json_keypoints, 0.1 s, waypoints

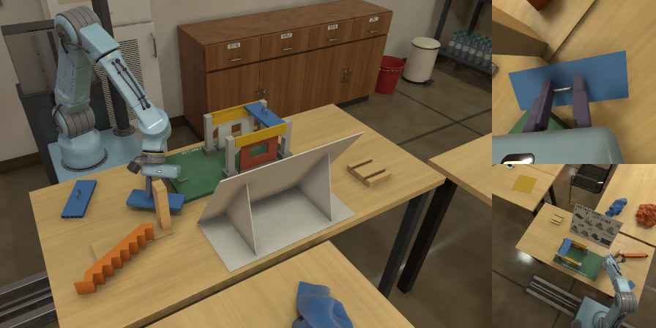R 530 110 57, 39 -30 -87, -61 -79 0, 27. Base. Camera 1395 -99 809, -68 41 -60, 50 86 2
{"arm": {"points": [482.3, 146.6, 160.7, 543.9, 128.5, 56.7, 515.5, 91.6, 56.7]}, "base": [0.0, 0.0, 0.000]}

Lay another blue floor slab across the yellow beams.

{"arm": {"points": [477.7, 196.0, 190.5, 525.5, 154.8, 86.8, 493.5, 135.1, 86.7]}, "base": [0.0, 0.4, 0.000]}
